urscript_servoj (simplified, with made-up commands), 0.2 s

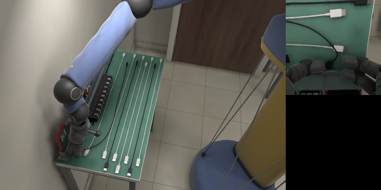R joints 62 30 -80 68 -73 -26 72, 876 -253 833, 9 -6 -99, 65 76 1, 33, tips 0 -29 159, 15 27 160, -15 27 161. Torso joints 929. Base. Camera 896 324 1889, -28 -54 -79, -91 41 4
servoj([1.0758, 0.5310, -1.3983, 1.1837, -1.2692, -0.4593, 1.2629])
rq_move(200)
set_thumb([0.000, -0.029, 0.159])
set_index([0.015, 0.027, 0.160])
set_middle([-0.015, 0.027, 0.161])
set_torso([0.929])
set_base([0.000, 0.000, 0.0000])

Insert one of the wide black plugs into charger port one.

servoj([1.0704, 0.5269, -1.4009, 1.1703, -1.2568, -0.4585, 1.2470])
set_thumb([0.000, -0.028, 0.159])
set_middle([-0.015, 0.027, 0.160])
set_base([0.000, 0.000, -0.0006])
